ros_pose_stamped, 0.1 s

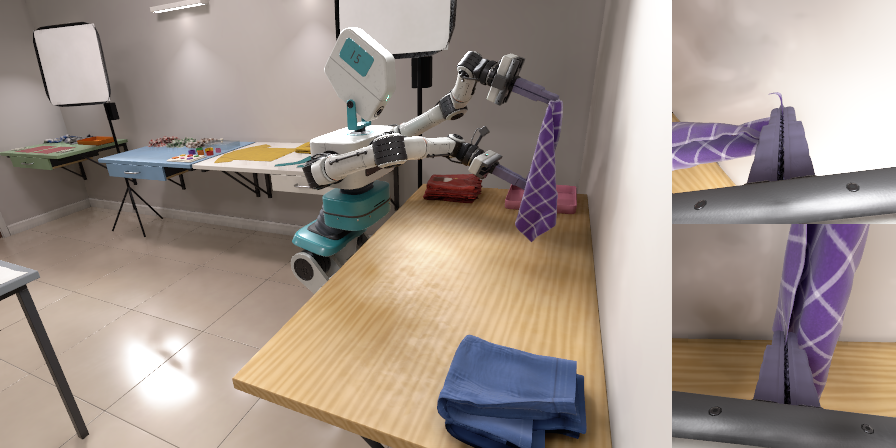R 653 -24 964, 91 -8 -40, -8 -100 3, 2. L 688 -13 1209, 91 -16 -37, 35 -15 92, 2. Base. Camera 862 -1292 1369, -54 75 -38, 83 56 -8
right_pose: {position: {x: 0.6525, y: -0.0240, z: 0.9641}, orientation: {x: 0.836, y: -0.025, z: 0.546, w: 0.032}}
right_gripper: {position: 0.0018}
left_pose: {position: {x: 0.6883, y: -0.0126, z: 1.2095}, orientation: {x: 0.658, y: 0.504, z: 0.380, w: 0.410}}
left_gripper: {position: 0.0022}
base: {forward: 0.0000, left: 0.0000, turn_left: 0.000}

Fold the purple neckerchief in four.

right_pose: {position: {x: 0.6170, y: -0.0267, z: 0.9712}, orientation: {x: 0.863, y: 0.015, z: 0.504, w: 0.029}}
right_gripper: {position: 0.0017}
left_pose: {position: {x: 0.6862, y: 0.0043, z: 1.2091}, orientation: {x: 0.660, y: 0.506, z: 0.380, w: 0.405}}
left_gripper: {position: 0.0023}
